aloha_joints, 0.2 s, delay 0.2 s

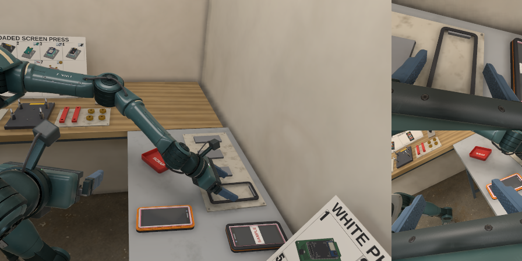R joints 57 33 -28 100 -69 89 -34, 434 -72 283, -15 86 -48, 99 13 -8, 110. L joints 83 21 -108 54 -141 50 86, 745 243 44, 74 29 -60, 35 -93 -1, 94. Torso joints 400. Camera 703 -433 625, -9 86 -51, 98 16 8
[1.449, 0.362, -1.889, 0.944, -2.464, 0.866, 1.495, 0.85, 1.002, 0.573, -0.493, 1.752, -1.200, 1.556, -0.592, 1.00, 0.400]

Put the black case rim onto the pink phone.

[1.406, 0.296, -1.882, 0.793, -2.455, 0.800, 1.465, 0.85, 1.002, 0.573, -0.492, 1.751, -1.199, 1.556, -0.592, 1.00, 0.400]
